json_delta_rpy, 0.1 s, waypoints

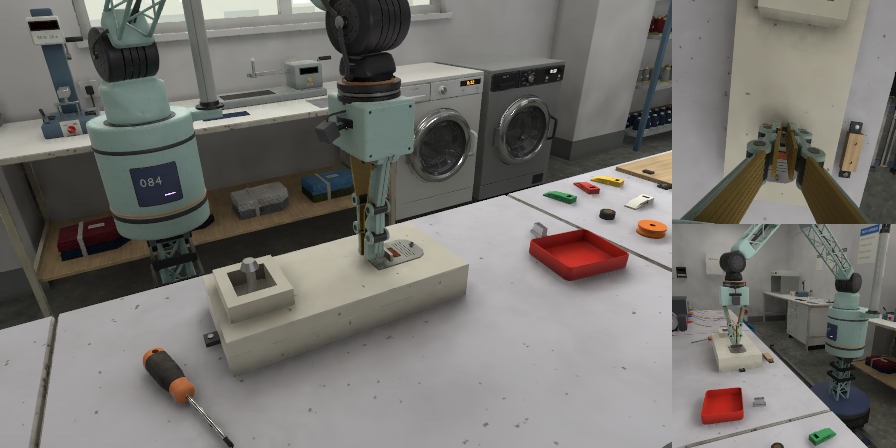R 882 285 94, 0 0 -100, -100 0 0, 8. Camera 1455 -29 461, -82 36 -45, 43 90 -5

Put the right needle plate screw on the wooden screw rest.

{"arm": {"position": {"x": -9.0, "y": 4.3, "z": 20.0}, "rotation": {"roll": 0.0, "pitch": -0.1, "yaw": 0.0}, "grip": 0.00}}
